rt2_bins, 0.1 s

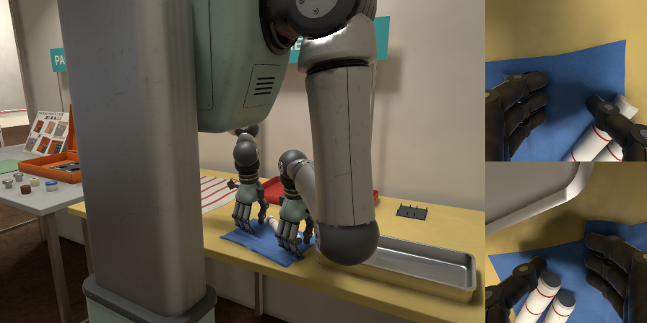R 360 -69 822, 12 -4 -99, -95 30 -12, 39, tips 0 -30 145, 23 28 147, 0 27 147, -23 28 147. L 412 109 822, 12 -3 -99, 96 -27 12, 40, tips 0 30 145, 23 -28 147, 0 -28 147, -23 -28 147. Base. Camera -464 -425 1281, 81 53 -24, 54 -84 -2

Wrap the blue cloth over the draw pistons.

0 128 128 128 130 133 128 168 128 128 128 128 128 128 128 129 127 128 128 128 128 128 127 130 133 127 172 128 128 128 128 128 128 128 128 128 128 128 128 128 128 128
